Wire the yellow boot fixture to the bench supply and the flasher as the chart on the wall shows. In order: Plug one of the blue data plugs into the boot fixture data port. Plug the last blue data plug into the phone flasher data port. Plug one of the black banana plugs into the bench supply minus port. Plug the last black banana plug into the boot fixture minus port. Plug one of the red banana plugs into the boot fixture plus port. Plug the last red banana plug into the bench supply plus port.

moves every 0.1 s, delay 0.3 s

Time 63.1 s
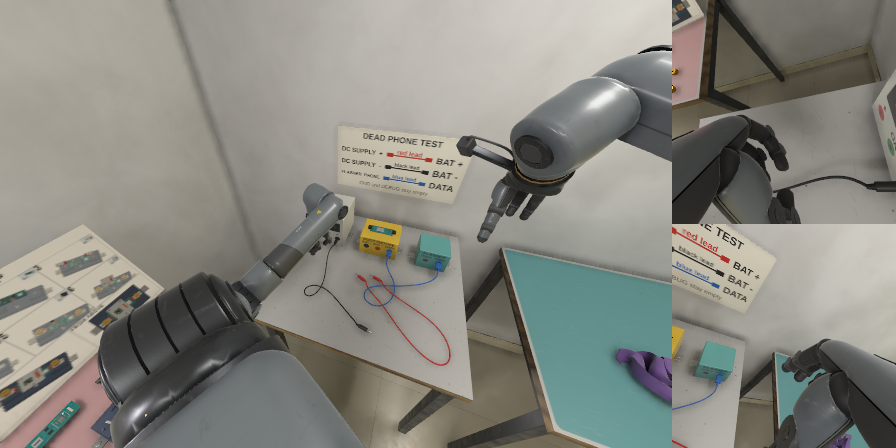C541 R575567336499600500571500570096t517487622i529606623m506607625r482607621e602528240 L489646390547588505587452510010t517472608i526435609m506457574r487459567e444612314 E546541

L513507472507528505500e477495487
L513507471508529504500e475493487
R499500500 L512506471509529504500e474491487
L512506471509528503500e474489488
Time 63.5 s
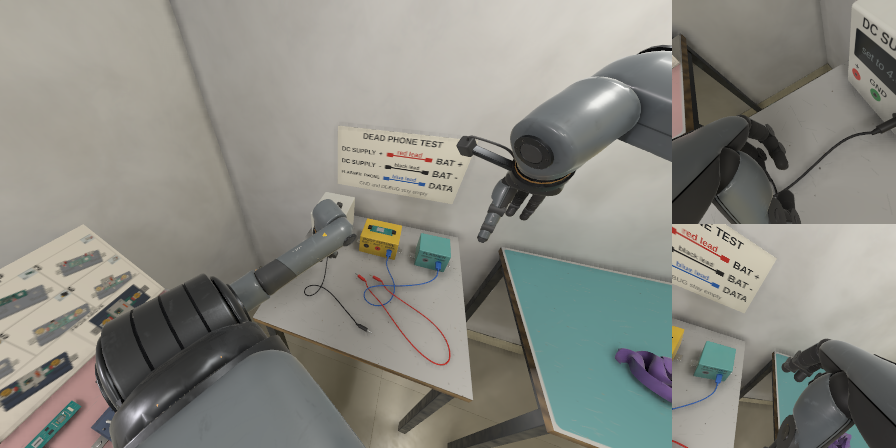C541 R575567336499600500571500570096t517487622i529606623m506607625r482607621e602528240 L494649378538592497587463469011t517473608i526434609m506457574r487459567e433610309 E546541

L512507470509529501500e473487488
L512507470510529500500e473485487
L512507471510528499500e475483488
L512507470509528498500e475481488
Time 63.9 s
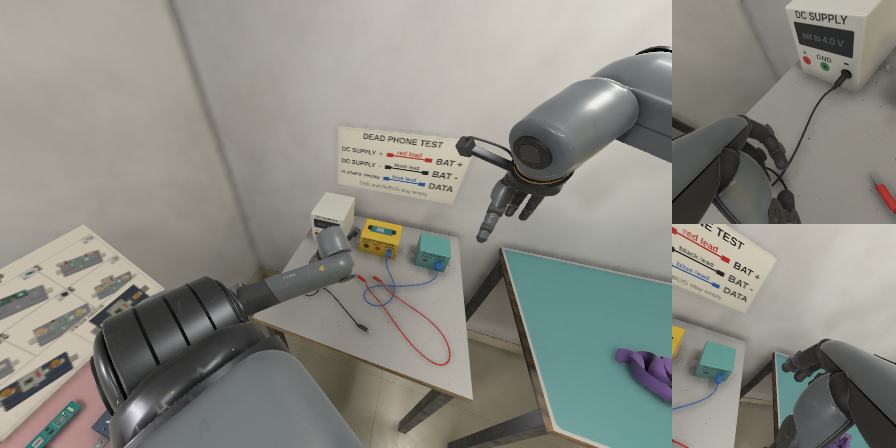C541 R575567336499600500571500570096t517487622i529606623m506607625r482607621e602528241 L499652365532595494565474429011t517473608i526434609m506457574r487459567e422605304 E546541

L511507471509528497500e477480489
L510507473508528495500
L510507474507526495500
L509506477506523495500
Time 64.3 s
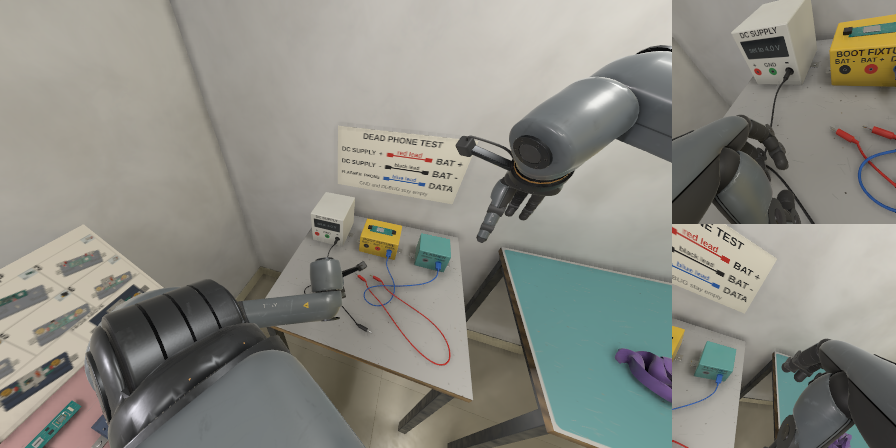C541 R575567336499600500571500570096t517487622i529606623m506607625r482607621e602528241 L504655352531595495528486405011t517473608i526434609m506457574r487459567e411597299 E546541

L508505480505520495500
L506505484504516495500e491488497
L504504488503512496500
L502502494501507498500
